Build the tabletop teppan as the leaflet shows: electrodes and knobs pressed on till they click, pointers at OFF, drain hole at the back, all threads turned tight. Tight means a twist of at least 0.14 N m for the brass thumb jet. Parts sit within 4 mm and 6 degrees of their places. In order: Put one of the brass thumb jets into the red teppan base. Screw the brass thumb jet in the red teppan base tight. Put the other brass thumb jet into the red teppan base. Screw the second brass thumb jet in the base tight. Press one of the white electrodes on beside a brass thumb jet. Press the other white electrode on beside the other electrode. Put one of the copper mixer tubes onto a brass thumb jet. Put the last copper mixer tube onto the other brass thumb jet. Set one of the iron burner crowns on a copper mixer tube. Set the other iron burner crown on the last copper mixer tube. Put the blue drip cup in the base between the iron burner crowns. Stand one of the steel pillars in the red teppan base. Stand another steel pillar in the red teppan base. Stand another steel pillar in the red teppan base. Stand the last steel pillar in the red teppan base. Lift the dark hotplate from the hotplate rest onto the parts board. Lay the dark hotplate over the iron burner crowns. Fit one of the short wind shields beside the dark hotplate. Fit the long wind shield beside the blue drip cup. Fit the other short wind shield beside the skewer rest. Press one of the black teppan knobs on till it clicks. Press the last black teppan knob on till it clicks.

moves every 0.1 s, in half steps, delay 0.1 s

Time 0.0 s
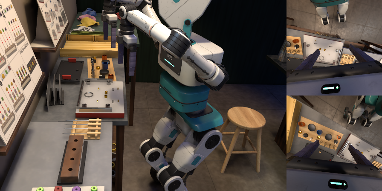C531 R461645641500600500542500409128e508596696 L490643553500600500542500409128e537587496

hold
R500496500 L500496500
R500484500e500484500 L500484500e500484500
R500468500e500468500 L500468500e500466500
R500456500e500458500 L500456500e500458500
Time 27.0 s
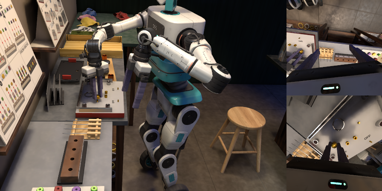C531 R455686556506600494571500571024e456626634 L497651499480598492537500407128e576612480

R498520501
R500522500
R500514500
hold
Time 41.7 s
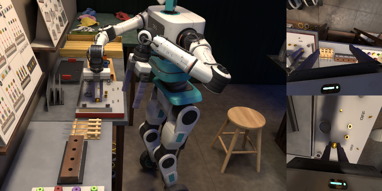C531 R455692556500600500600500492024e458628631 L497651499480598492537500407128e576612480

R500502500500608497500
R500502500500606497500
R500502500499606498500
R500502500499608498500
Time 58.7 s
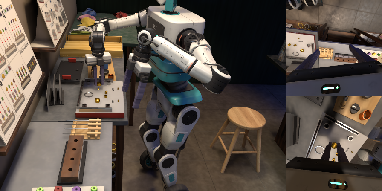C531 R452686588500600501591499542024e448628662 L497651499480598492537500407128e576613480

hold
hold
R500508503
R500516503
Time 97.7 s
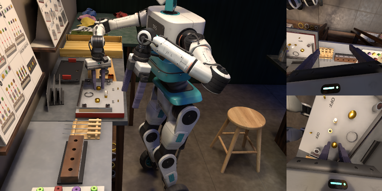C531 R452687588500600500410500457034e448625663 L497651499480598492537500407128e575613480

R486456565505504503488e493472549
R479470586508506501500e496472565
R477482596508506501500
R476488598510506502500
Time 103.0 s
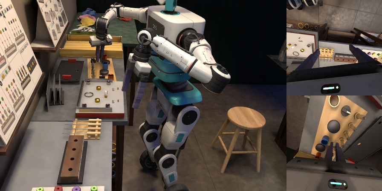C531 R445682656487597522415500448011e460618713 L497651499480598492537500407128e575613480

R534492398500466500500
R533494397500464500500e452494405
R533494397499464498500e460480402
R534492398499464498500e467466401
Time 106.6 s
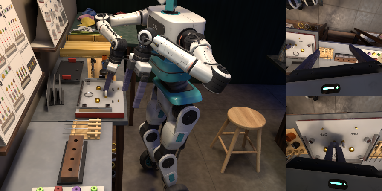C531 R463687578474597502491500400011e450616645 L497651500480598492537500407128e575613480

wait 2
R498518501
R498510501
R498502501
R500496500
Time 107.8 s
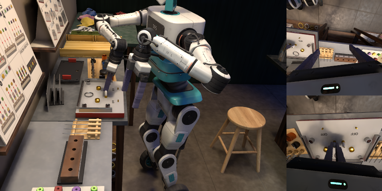C531 R463687578475597502491500400011e450616645 L497651499480598492537500407128e575613480

hold
R500500500500500500511
hold
hold
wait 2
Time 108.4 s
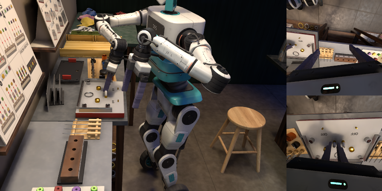C531 R463687578474597502491500400022e450616645 L497651499480598492537500407128e575613480

hold
R501494502
R501476502
R500462500
R500462500
R499462506500492500500
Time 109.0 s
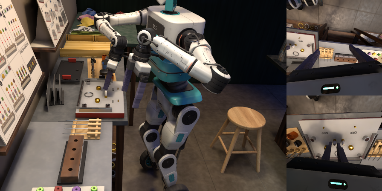C531 R463681578474597502491500400022e450613645 L497651499480598492537500407128e575613480

R498456522500472500500
R494458538498450501524
R494476551496434501500
R495492558497426503500e488494610
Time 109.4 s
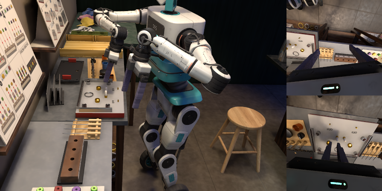C531 R462672584475596494519499402023e446609659 L497651499480598492537500407128e575613480

R496502559498424501500e496496613
R496508559498422501500
R496512559498422501500
R498514561498422501500
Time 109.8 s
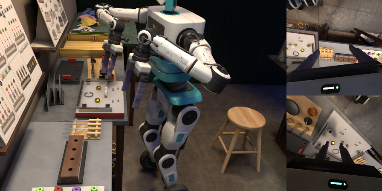C531 R461673597482596478571497429046e448610686 L497651499480598492537500407128e575613480

R500514561497422503500
R500514561497422503500
R499514562500422503500
R497516564498422504500
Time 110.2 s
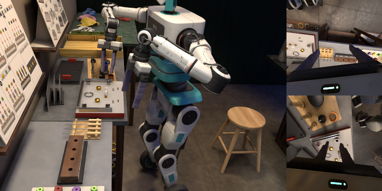C531 R461677613499595469599497489046e457613709 L497651499480598492537500407128e575613480

R500518564497422503500
R501520566498422501500e535500546
R501524566497422503500e529500533
R502526557497428503500e519502521
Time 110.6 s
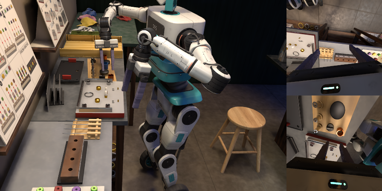C531 R461680625515594470592498540046e465613720 L497651499480598492537500407128e575613480

R504530543500444503500
R503526526500464503500
R504514512500482500500
hold
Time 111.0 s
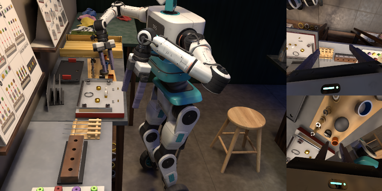C531 R462686634524594476571500570046e467614722 L497651499480598492537500407128e575613480

hold
hold
hold
R503516495
R505532491500502503500
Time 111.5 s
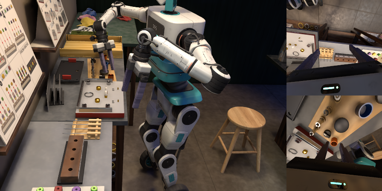C531 R463687633524594476571500571046e466615721 L497651499480598492537500407128e575613480

R507536489
R510534490
R508532491
R508528494
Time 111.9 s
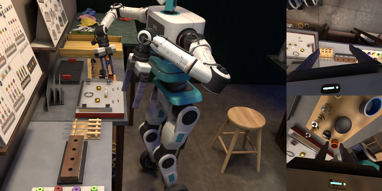C531 R464694631523594476571501570046e465618719 L497651499480598492537500407128e575613480

R505514496
R502504499
hold
R500500500500500500460
R500500500500500500460
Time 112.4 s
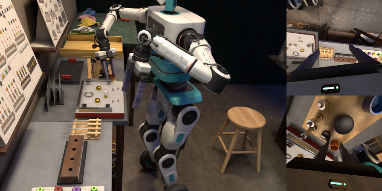C531 R465697631523594476571501570046e465619719 L497651499480598492537500407128e575613480

R500500500500500500460
hold
R500498500500500500490
R500500500499500498490
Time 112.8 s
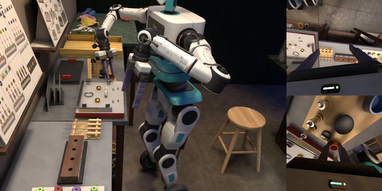C531 R465697631523594476571501570034e465619719 L497651499480598492537500407128e575613480

R500500500499500498490
R498500501500500500500
hold
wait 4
R500486500
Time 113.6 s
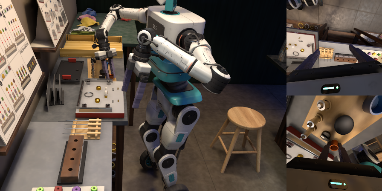C531 R465697631523594476571500570034e465619719 L497651499480598492537500407128e575613480

R500470497
R498446488
R497428474
R493428447500504500500e465478456
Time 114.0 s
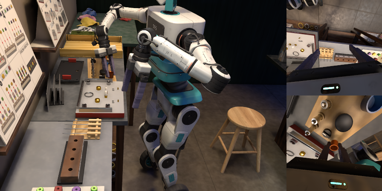C531 R464688629523594475571501570034e463616718 L497651499480598492537500407128e575613480

R490440421500506500500e451482432
R488460402500506500500e444484411
R487476395499506498500
R486484393499508498500
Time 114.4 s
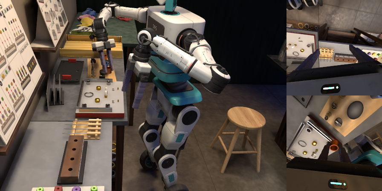C531 R462677610522594475574500567034e452612699 L497651499480598492537500407128e575614480

R486490393498508501500
R486492393498508501500
R483492393498508501500
R483496393498508501500
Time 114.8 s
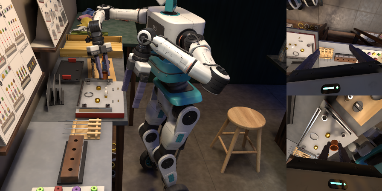C531 R459675584521594474578499562034e446612676 L497651499480598492537500407128e575613480

R485500392498508501500e498496399
R485510394498508501500e506498405
R484522400497508503500e512508413
R488538430
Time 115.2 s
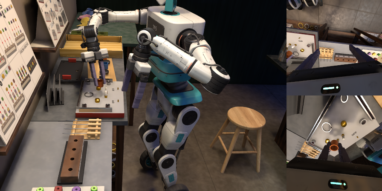C531 R456676563520594473581499559034e447613653 L497651499480598492537500407128e575613480

R493544462498502501500
R493530485
R497510497
hold
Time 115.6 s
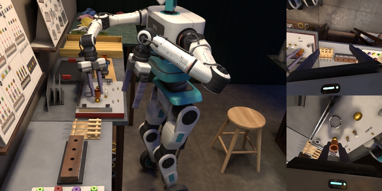C531 R455683555519594472582500557034e449616648 L497651499480598492537500407128e575613480

hold
R498506501
R500514503499502498500
R500520503
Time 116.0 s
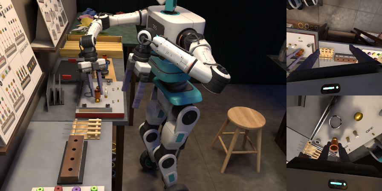C531 R455684555519594472582500557034e449617649 L497651499480598492537500407128e575613480

R498524501
R500526500
R502526499
R498516501
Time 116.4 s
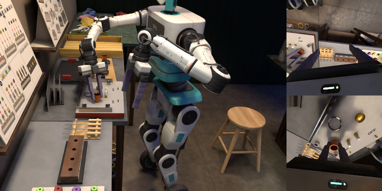C531 R455689555519594471582500557034e449620649 L497651499480598492537500407128e575613480

hold
hold
R498502501500500500512
hold
hold
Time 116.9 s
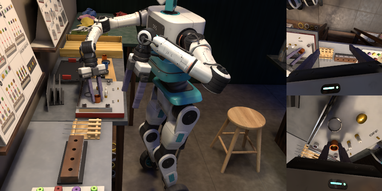C531 R455690555519594471582500557034e449621649 L497651499480598492537500407128e575613480

hold
hold
R502498499
R502488499
R502472499
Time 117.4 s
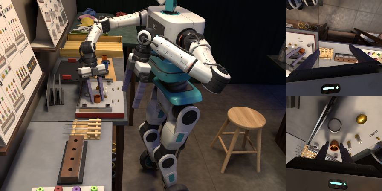C531 R455690556519594471583500556046e449620649 L497651499480598492537500407128e575613480

R500460500
R500456500e496470498
R501452514
R497444538503502500500
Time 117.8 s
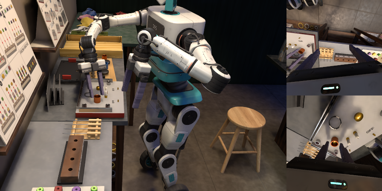C531 R455680557519594471583500556046e448615651 L497651499480598492537500407128e575613480

R496450565503506500500
R495470589503508500500
R493488600503510500500
R494500605503510500500e500492600
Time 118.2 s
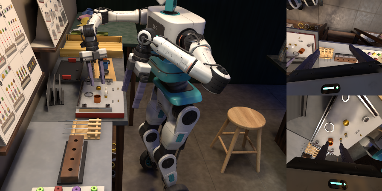C531 R454673572517594472585500552046e446611669 L497651499480598492537500407128e575613480

R496506606504510499500e508492599
R493506606506510501500e515494598
R493508606506510501500
R493508606506510501500
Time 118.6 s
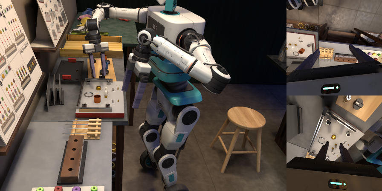C531 R452673595514595473589500545046e449610691 L497651499480598492537500407128e575613480

R494508605504510499500
R494508605504510499500
R494508605506510501500
R494508605506510501500
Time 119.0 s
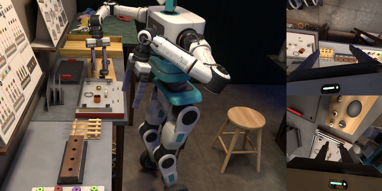C531 R451675619511596474593499537046e459611712 L497651499480598492537500407128e575613480

R494508605504510502500e564492580
R494508605504510502500
R494506605504510499500
R493508606504510499500
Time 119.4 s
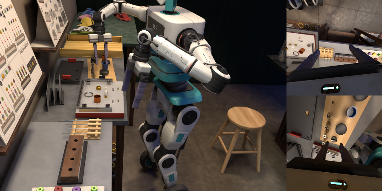C531 R450677642508597476595500530046e475610730 L497651499480598492537500407128e575613480

R491508604504510502500
R493506603504510502500
R494506605506510501500
R493508606506510501500
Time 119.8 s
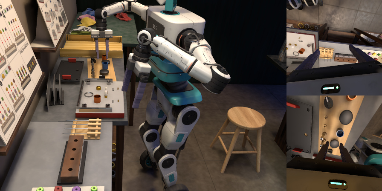C531 R448678666505597478598500522046e493609740 L497651499480598492537500407128e575613480

R493508606506510501500
R494508605506510501500e563498521
R493510603504510502500e559502516
R493516603504510502500e553502511
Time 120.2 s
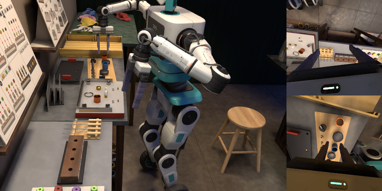C531 R447680689503598480599500515046e508608745 L497651499480598492537500407128e575613480

R495522589504508502500
R496528562503506500500
R498524535503504500500
R498512514503502500500
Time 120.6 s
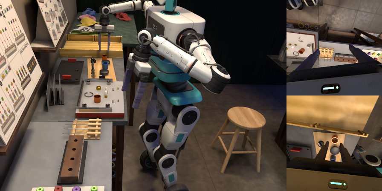C531 R446685707501598482600500509046e514608746 L497651499480598492537500407128e575613480

hold
hold
hold
hold
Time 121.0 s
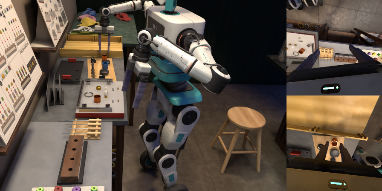C531 R446686707501598483600500508046e514608746 L497651499480598492537500407128e575613480

R500500497
hold
hold
hold
R500516497
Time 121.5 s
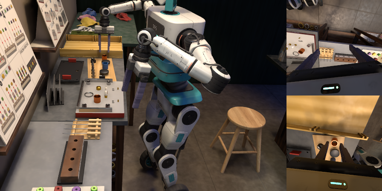C531 R446686707501598483600500508046e514608746 L497651499480598492537500407128e575613480

R502532493
R502536493
R502536493
R501534494
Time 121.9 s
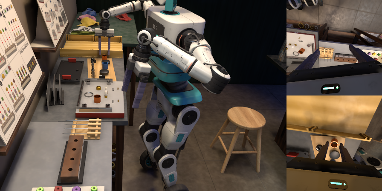C531 R446692705501598483600500509046e512608746 L497651499480598492537500407128e575613480

R500528497
R499516498
hold
hold
